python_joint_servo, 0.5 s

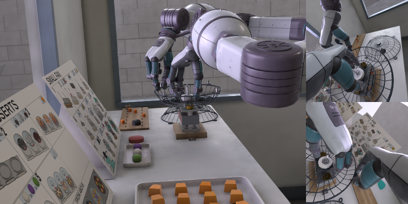R joints 130 55 -86 108 91 -59 5, 756 -157 156, 0 0 -100, 66 75 0, 4, tips 22 40 153, 24 73 155, 9 55 78. L joints 120 33 -76 117 68 -72 38, 666 -79 137, 0 0 -100, -68 73 0, 56, tips 21 -20 153, 34 -96 155, 9 -96 154. Torso joints 278. Base. Camera 707 1263 386, 5 -98 -20, -100 -4 -5
right.servo_j([2.272, 0.964, -1.501, 1.879, 1.591, -1.036, 0.088])
right.gripper.move(0.004)
right.move_thumb(0.022, 0.040, 0.153)
right.move_index(0.024, 0.073, 0.155)
right.move_middle(0.009, 0.055, 0.078)
left.servo_j([2.094, 0.583, -1.323, 2.047, 1.193, -1.252, 0.656])
left.gripper.move(0.056)
left.move_thumb(0.021, -0.020, 0.153)
left.move_index(0.034, -0.096, 0.155)
left.move_middle(0.009, -0.096, 0.154)
torso.move(0.278)
base.move(0.000, 0.000, 0.000)

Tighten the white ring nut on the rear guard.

right.gripper.move(0.000)
right.move_thumb(0.023, 0.051, 0.150)
right.move_index(0.025, 0.062, 0.151)
right.move_middle(0.009, 0.056, 0.078)
left.servo_j([2.125, 0.513, -1.363, 2.103, 0.989, -1.519, 1.196])
left.move_index(0.034, -0.096, 0.154)
left.move_middle(0.009, -0.096, 0.155)
